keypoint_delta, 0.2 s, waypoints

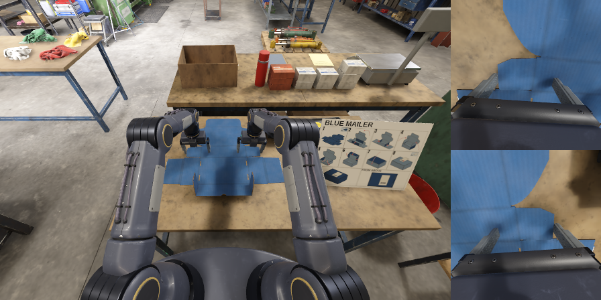R 125 716 594, -5 100 0, 100 5 1, 110. L -145 716 591, 5 100 0, 100 -5 2, 110. Base. Head 0 50. Camera 737, 0 77 64, 100 0 0

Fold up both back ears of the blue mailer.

R502480499484489499483507501 L497480499517488500519508500 B500500500
